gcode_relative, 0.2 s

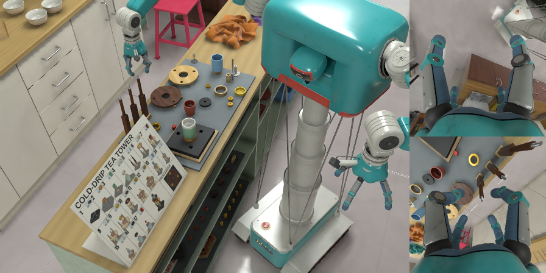R 416 -554 1096, 0 0 -100, 28 -96 0, 64, tips 0 -39 123, 38 0 123, 0 38 123, -39 0 123. L 405 399 1213, 0 0 -100, 0 -100 0, 126, tips 0 73 123, 73 0 123, 0 -73 123, -73 0 123. Base. Camera 1105 620 2118, -44 -52 -73, -73 69 -5

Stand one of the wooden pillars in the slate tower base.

T1 G91 G1 X1.4 Y-8.0 Z-14.3 A0.0 B0.0 C0.0 S64.3
